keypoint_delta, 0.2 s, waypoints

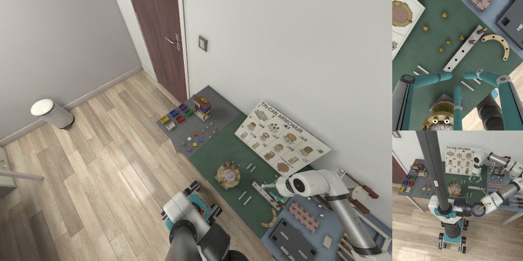R 385 817 58, -2 100 0, -63 -1 -78, 27, tips 0 -20 199, 17 10 199, -17 10 200. Base. Camera 1775, 0 89 45, 100 1 0

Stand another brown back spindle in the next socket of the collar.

R540522468510500500498501499t500500500i501500500m500500500 B500500500
